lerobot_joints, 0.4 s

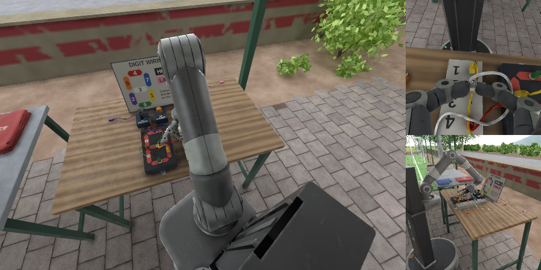R joints 20 39 -4 99 -30 106 -128, 403 -139 904, -64 31 -70, 39 92 6, 7, tips 0 -18 157, 30 126 155, 0 13 159, -30 126 155. Torso joints 698. Base. Head -41 53. Camera -4 108 1559, 46 -39 -80, -65 -76 0
{"j1.pos": 20.1, "j2.pos": 38.7, "j3.pos": -4.4, "j4.pos": 99.0, "j5.pos": -29.9, "j6.pos": 106.3, "j7.pos": -128.5, "grip.pos": 5, "thumb_x.pos": 0.0, "thumb_y.pos": -17.8, "thumb_z.pos": 157.0, "index_x.pos": 30.3, "index_y.pos": 126.2, "index_z.pos": 154.9, "middle_x.pos": 0.0, "middle_y.pos": 12.7, "middle_z.pos": 159.2, "ring_x.pos": -30.3, "ring_y.pos": 126.2, "ring_z.pos": 154.9, "t1.pos": 698.2, "forward.pos": 0.0, "left.pos": 0.0, "turn_left.pos": 0.0, "pan.pos": -40.5, "tilt.pos": 52.9}

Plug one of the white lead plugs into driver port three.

{"j1.pos": 20.2, "j2.pos": 43.3, "j3.pos": -4.0, "j4.pos": 94.5, "j5.pos": -29.5, "j6.pos": 106.1, "j7.pos": -128.1, "grip.pos": 0, "thumb_x.pos": 0.0, "thumb_y.pos": -1.3, "thumb_z.pos": 147.2, "index_x.pos": 30.3, "index_y.pos": 126.2, "index_z.pos": 154.9, "middle_x.pos": 0.0, "middle_y.pos": -13.7, "middle_z.pos": 141.5, "ring_x.pos": -30.3, "ring_y.pos": 126.2, "ring_z.pos": 154.9, "t1.pos": 698.2, "forward.pos": 0.0, "left.pos": 0.0, "turn_left.pos": 0.0, "pan.pos": -40.5, "tilt.pos": 52.9}
